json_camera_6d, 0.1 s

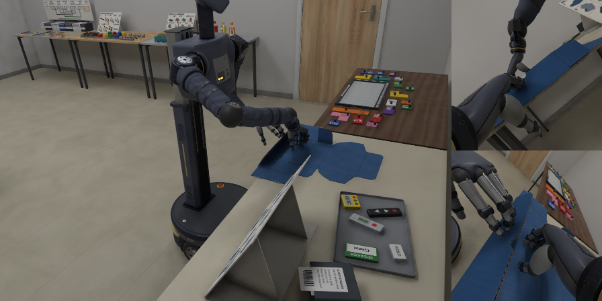R 328 -26 1640, 8 87 48, 57 -44 70, 39, tips 12 19 124, 22 74 126, 4 74 125, -12 75 121, -28 77 109. L 228 -55 1706, 50 87 -3, -51 32 80, 96, tips 15 13 123, 21 -106 124, 4 -108 125, -13 -107 121, -28 -101 104. Base. Camera 1543, -6 -88 -48
{"right": {"position": [0.328, -0.026, 1.640], "rotation": [-0.821, -0.216, 0.528, 0.565, -0.436, 0.700], "gripper": 0.039, "thumb": [0.012, 0.019, 0.124], "index": [0.022, 0.074, 0.126], "middle": [0.004, 0.074, 0.125], "ring": [-0.012, 0.075, 0.121], "little": [-0.028, 0.077, 0.109]}, "left": {"position": [0.228, -0.055, 1.706], "rotation": [-0.703, 0.382, -0.600, -0.510, 0.317, 0.799], "gripper": 0.096, "thumb": [0.015, 0.013, 0.123], "index": [0.021, -0.106, 0.124], "middle": [0.004, -0.108, 0.125], "ring": [-0.013, -0.107, 0.121], "little": [-0.028, -0.101, 0.104]}, "base": [0.000, 0.000, 0.000]}

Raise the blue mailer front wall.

{"right": {"position": [0.323, -0.014, 1.648], "rotation": [-0.819, -0.232, 0.525, 0.570, -0.439, 0.695], "gripper": 0.039, "thumb": [0.026, 0.020, 0.125], "index": [0.021, 0.075, 0.126], "middle": [0.004, 0.074, 0.125], "ring": [-0.012, 0.075, 0.121], "little": [-0.028, 0.077, 0.109]}, "left": {"position": [0.199, -0.059, 1.722], "rotation": [-0.703, 0.379, -0.602, -0.461, 0.402, 0.791], "gripper": 0.096, "thumb": [0.015, 0.013, 0.123], "index": [0.021, -0.106, 0.124], "middle": [0.004, -0.108, 0.125], "ring": [-0.013, -0.107, 0.121], "little": [-0.029, -0.105, 0.102]}, "base": [0.000, 0.000, 0.000]}
